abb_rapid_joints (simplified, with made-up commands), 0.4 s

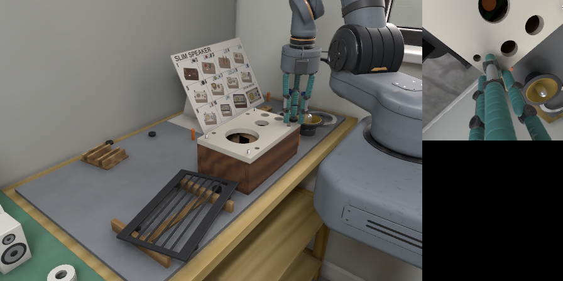R joints 36 4 21 136 -8 27 -134, 382 -262 133, -1 0 -100, 100 -6 -1, 31. Torso joints 856. Base. Camera 20 584 524, 55 -70 -47, -79 -62 0
MoveAbsJ [36.3,4.3,20.9,135.8,-7.7,27.4,-133.6], v10, fine, tool0;
g_MoveTo 31.0;
Set_torso [855.9];
Set_base [0.0,0.0,0.0];

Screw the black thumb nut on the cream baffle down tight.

MoveAbsJ [42.8,-6.2,20.9,135.7,-7.6,27.5,-170.1], v150, fine, tool0;
g_MoveTo 19.0;
